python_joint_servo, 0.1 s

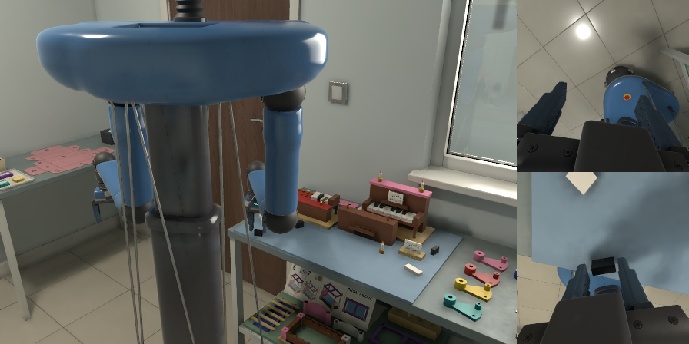R joints -22 -4 104 0 -100 26, 386 -93 771, 0 0 -100, -7 -100 0, 40. L joints 44 -5 112 0 -107 -27, 310 440 809, 0 0 -100, 30 -95 0, 94. Torso joints 675. Base. Camera -1043 -350 1563, 92 16 -37, 17 -99 -1
right.servo_j([-0.382, -0.070, 1.819, 0.000, -1.752, 0.450])
right.gripper.move(0.040)
left.servo_j([0.774, -0.082, 1.950, 0.001, -1.869, -0.472])
left.gripper.move(0.094)
torso.move(0.675)
base.move(0.000, 0.000, 0.000)

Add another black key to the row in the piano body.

right.servo_j([-0.382, -0.071, 1.806, 0.000, -1.738, 0.451])
